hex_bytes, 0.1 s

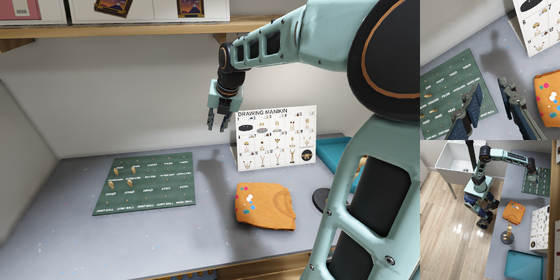R 25 378 552, -13 93 36, 98 16 -7, 31. Base. Head 3 39. Camera 1492, 0 63 78, 100 0 0

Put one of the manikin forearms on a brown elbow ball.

7D97038A480281B7CEC70800800800800800
